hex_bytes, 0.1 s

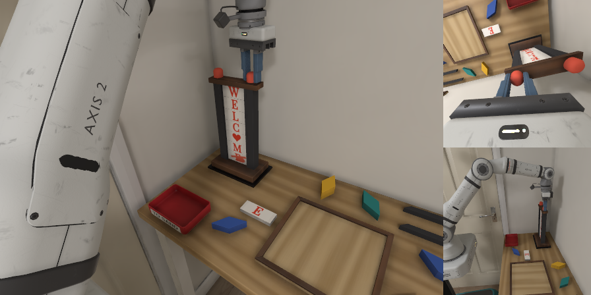R 63 200 646, 0 100 0, -67 0 74, 26. Base. Camera 526, -5 54 84, 100 8 0

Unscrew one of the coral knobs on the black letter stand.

80080080080080172AAC7800800800
